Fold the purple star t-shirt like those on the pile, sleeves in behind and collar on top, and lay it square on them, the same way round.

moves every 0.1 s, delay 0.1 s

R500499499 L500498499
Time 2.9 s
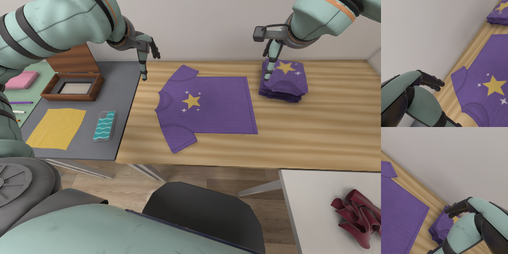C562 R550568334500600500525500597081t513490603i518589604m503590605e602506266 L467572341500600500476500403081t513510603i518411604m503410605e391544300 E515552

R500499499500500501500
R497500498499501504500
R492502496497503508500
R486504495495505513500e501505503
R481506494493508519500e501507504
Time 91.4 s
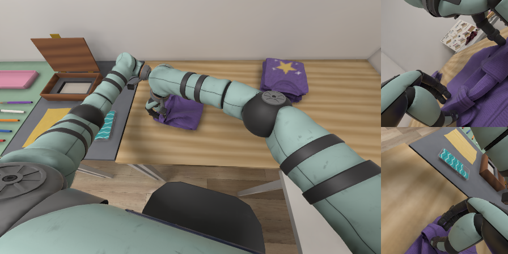C562 R465624329523597494406524523021t513522605i518556606m503556605e537562288 L472624362546588489414547520022t512478604i518444605m503444605e419589304 E515552

L501498498501500501500t501490498i500505499m500502499
Lt502483495i499510497m500505498
Lt502481494i499512496m500506498
Lt501489497i500507498
Lt500497499i500503499m500501500
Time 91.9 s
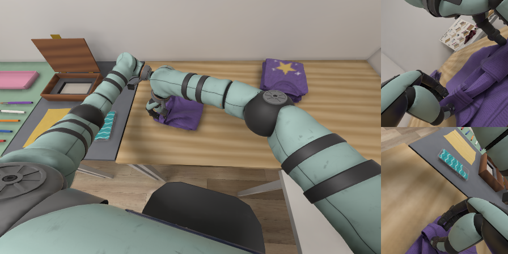C562 R464624329522597495405522523021t513523604i518556606m503556605e537562288 L472624363544589490413545520005t514466601i517450603m503448603e419589304 E515552

L501498498500500501500t500501501i500501500m500500501
R501499499500500501500 L501498498500500502500t499502501i500500501
R500499499500500502500e500499500 L500499499501500503500t499503502m500500501
R499499499501500503500e502498501 L499499499502500505500
R498499499501500505500e503499501 L498499499502500507500
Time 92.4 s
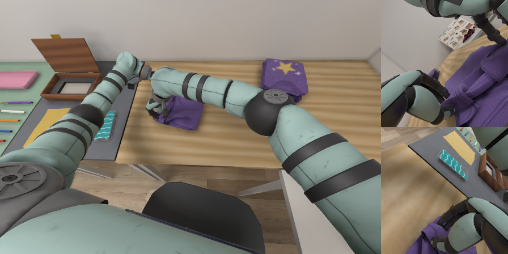C562 R464624329520598495405520523021t513523604i518556606m503556605e537561288 L472625363541591491412542520009t513469604i518449605m503448605e418588304 E515552

R498500500501500505500 L498499499502500508500m500501500
R498499500501500505500 L498498499502501508500
R498500499502500505500e503501501 L497499499502500508500t500501500
R497500500502500505500 L496499500502500507500
R496500500501500506500 L496499500501500507500
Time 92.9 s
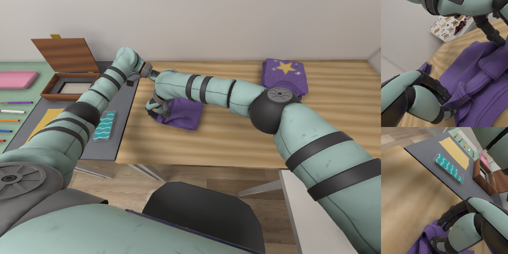C562 R462625330511599498403511523021t513523604i518556606m503556605e540561289 L470625363527596494406528522010t513471604i518449605m503448605e416587304 E515552

R496500499501499506500 L496499500501500507500
R495499500502500506500 L495500500502500507500
R495500500502500506500 L494499500502500507500
R494500500502500506500e499505498 L494499500502500506500
R494499500502500506500e498503499 L494499500502500506500
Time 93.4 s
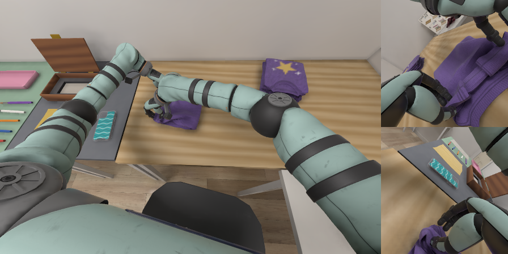C562 R459626331500600500403500523021t513523604i518556606m503556605e541564289 L466626364514599497404515523010t513471604i518449605m503448605e415584305 E515552

R494499500501500506500e498504498 L493499501501500506500
R494500500501500506500e497506498 L493499501501500505500
R494500500502500506500e496507497 L494499501501500504500t500503500i500497500m500498500
R494499500502500505500e496508496 L494499500501500503500t500506500i500495500m500496500
R495498500501500504500e495506497 L494499500501500503500
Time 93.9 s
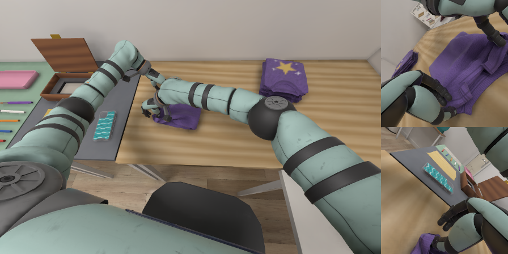C562 R454627332489599502403489522021t513523604i518556606m503556605e540566288 L462627365505600499403506523013t513473604i518448605m503447605e414583305 E515552

R498499499 L497499499
hold
R501498498
R501498498
hold
R500497498t500496500i499504500m500504500 L499497499t500505500i500495500m500495500
R498493499500501501500t500495500m500505500 L496493500500499501500
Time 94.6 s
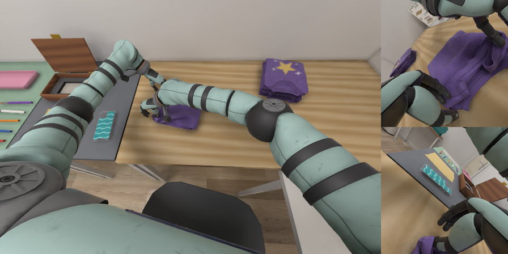C562 R453627332486599503404486522021t513523604i518556606m503556605e540567288 L461627365503600499403503523020t513477604i518444605m503445605e413582306 E515552

R496489500500502503500i500504500m500504500 L492489500501497501500
R496486500501503504500 L489486501501496502500
R497484499501504504500t500497500i500503500m500503500 L488484501500495502500t500505500i500496500m500495500
R500483499500505503500t500495500i500505500m500505500 L490484500500492501500t500510500i500490500m500490500
R505481498499506501500t500495500 L492484499500490501500t500514500i500486500m500486500
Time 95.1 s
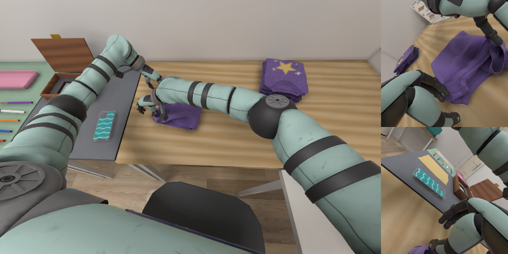C562 R451622333482598504405481527031t513518604i518561606m503561605e541564289 L456622366501600500401501517031t513483604i518439605m503439605e409579305 E515552

R512481496499506499500 L493484498500488501500
R517481494499506499500 L494485496500487500500t500507500i500494500
R522482493498507498500e519466506 L495486495500487500500
R526483492498507498500e520463504 L495487495500486500500
R528485492498507498500 L496487495500486499500
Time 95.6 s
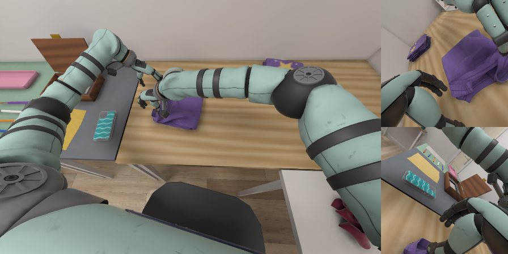C562 R458613332483598505409483538040t512513604i518565606m503566605e549549293 L452614365500600500400499494059t512497604i518425605m503425605e401577300 E515552

R528487492498507498500 L497489494500487500500t500503500i500497500m500497500
R527490492498507498500 L498491494500488500500t500505500i500495500m500495500
R526492492498507497500 L499491495500489500500
R525493493498507497500 L499491495500490500500
R524494493499507498500 L500492494500491500500
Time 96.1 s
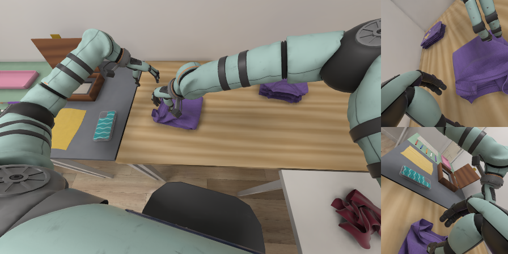C562 R472607329487599504415487551040t512513604i518565606m503566605e561534293 L450609363500600500405500470068t512501604i518420605m503421605e393574295 E515552

R525495493499507498500 L500492494500491500500
R525495493498508497500 L500492494500491500500
R525495494498508497500 L500492494500491500500
R526495494499507497500 L500493494500491500500
R527495494499507497500 L500493494500491500500
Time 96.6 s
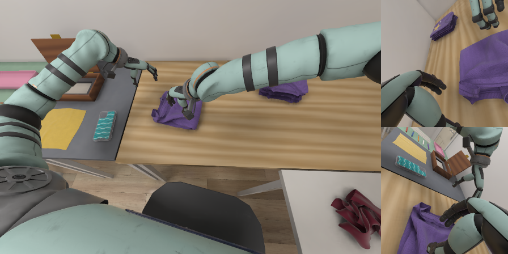C562 R486604326492600503423492563040t512513604i518565606m503566605e572531291 L449606361499600500412499453070t512502604i518420605m503420605e388571292 E515552

R527496494499507498500e516491494 L501494494500492500500
R527496494499507498500 L501494494500492500500
R528496494498508498500 L502494494501491499500
R528497495499507497500 L502495494501491499500
R526498495499507497500 L502496494500492500500
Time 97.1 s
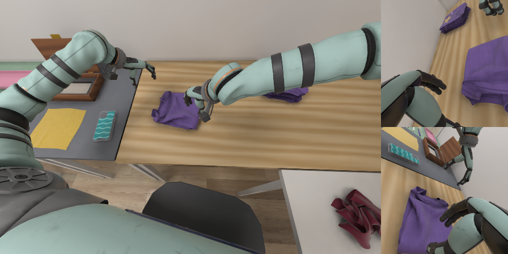C562 R501603323496600502433496574040t512513604i518565606m503566605e583527287 L450603358500600500421500439070t512502604i518420605m503420605e385568289 E515552

R524498495499506498500 L502497495500493500500
R521498496499505498500 L502498495500494500500
R516498497499504498500 L502498496500495500500
R510498497499503499500 L501498497500497500500
R505499498
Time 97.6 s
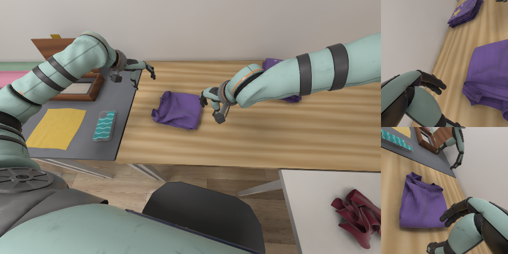C562 R513602322500600500441499580040t512513604i518565606m503566605e590524283 L450602356500600501429501429070t512502604i518420605m503420605e383567287 E515552

hold
hold
hold
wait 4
L505499497500498500500
L509499495500496500500
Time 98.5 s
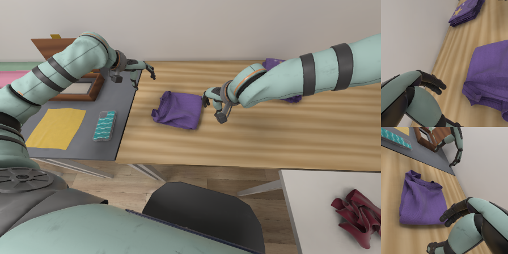C562 R514602322500600500442500581040t512513604i518565606m503566605e591524283 L450602356500600500430501429070t512502604i518420605m503420605e383567287 E515552

L513500493500494500500
L516502492500492500500
L518503491500491500500
L519504491500491500500
L518505491500491500500
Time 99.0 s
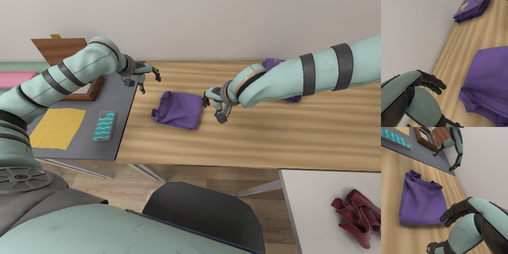C562 R514602322500600500442500581040t512513604i518565606m503566605e591524283 L458604353500600500440500420070t512502604i518420605m503420605e385568289 E515552

L517506491500491500500
L516507492500491500500
L516508492500491500500
L515508492500490501500
L514508493500491501500
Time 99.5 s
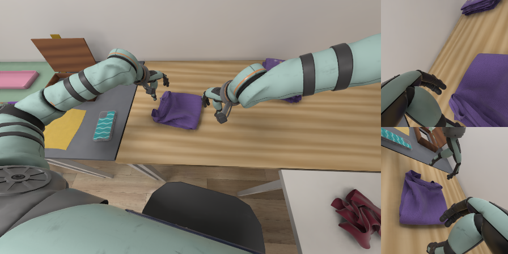C562 R514602322500600500442500581040t512513604i518565606m503566605e591524283 L467609349500600500455500411070t512502604i518420605m503420605e391574293 E515552

L515510493500492500500
L515512493500493500500
L514513493500493500500
L512514494500493500500
L507515495500495500500
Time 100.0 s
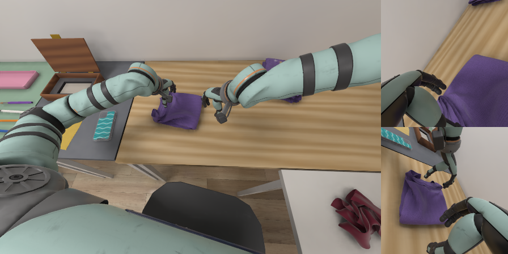C562 R514602322500600500442500581040t512513604i518565606m503566605e591524283 L474616346500600499470499405070t512502604i518420605m503420605e398581296 E515552

L503516497500496500500
R500499499 L502516498
L501515499
L500512499
L500508499
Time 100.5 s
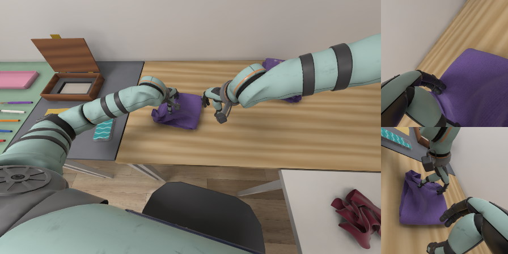C562 R514602322500600500442500581040t512513604i518565606m503566605e591524283 L477625345500600499476499403070t512502604i518420605m503420605e401587295 E515552

L500504499
hold
hold
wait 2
L499498499
L498498500
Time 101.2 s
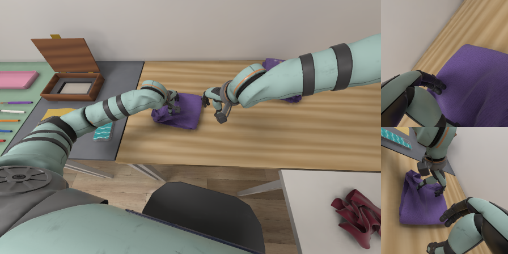C562 R514602322500600500442500581040t512513604i518565606m503566605e591524283 L476628345500600499476499403070t512502604i518420605m503420605e401588294 E515552

L496499500501500500500
L495499500
L494499501
L493499501
L492499501
